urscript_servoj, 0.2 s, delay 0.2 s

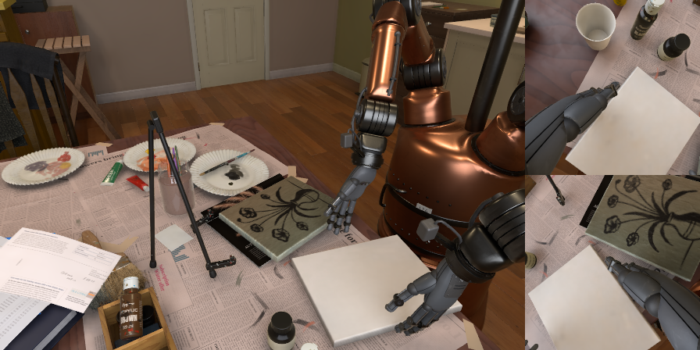R joints -31 54 -3 91 -33 20 153, 545 156 848, 34 79 -51, 18 -58 -79, 31, tips 58 74 73, 27 113 88, 5 122 93, -18 114 89. L joints 54 74 84 62 108 -83 -98, 581 309 847, -4 -85 -52, -31 -48 82, 31, tips 57 -74 72, 28 -113 88, 5 -122 93, -18 -115 89. Torso joints 14. Camera 977 580 1315, -39 -76 -52, -88 47 -1
servoj([-0.5473, 0.9500, -0.0484, 1.5810, -0.5843, 0.3415, 2.6760]) # right
rq_move(157) # right
set_thumb([0.058, 0.074, 0.073]) # right
set_index([0.027, 0.113, 0.088]) # right
set_middle([0.005, 0.122, 0.093]) # right
set_ring([-0.018, 0.114, 0.089]) # right
servoj([0.9355, 1.2957, 1.4747, 1.0779, 1.8916, -1.4499, -1.7118]) # left
rq_move(157) # left
set_thumb([0.057, -0.074, 0.072]) # left
set_index([0.028, -0.113, 0.088]) # left
set_middle([0.005, -0.122, 0.093]) # left
set_ring([-0.018, -0.115, 0.089]) # left
set_torso([0.014])

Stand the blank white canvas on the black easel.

servoj([-0.5716, 1.0093, -0.0801, 1.5631, -0.5814, 0.2983, 2.6977]) # right
rq_move(158) # right
set_index([0.027, 0.114, 0.088]) # right
servoj([0.9407, 1.3259, 1.4545, 1.0922, 1.8744, -1.4138, -1.7099]) # left
set_thumb([0.058, -0.074, 0.072]) # left
set_index([0.028, -0.114, 0.088]) # left
set_ring([-0.019, -0.114, 0.090]) # left
